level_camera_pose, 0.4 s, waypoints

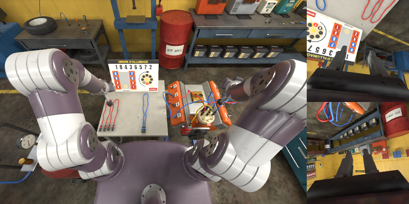R 428 474 432, 45 52 73, -85 0 53, 29. L -281 569 461, -14 80 59, -97 1 -24, 56. Base. Head 0 57. Camera 1748, 0 84 54, 100 0 0
R607619358545552573415500553029 L430642365486580559403501476056 B500500500 E500500

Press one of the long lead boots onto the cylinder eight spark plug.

L462663370502596529400501504056
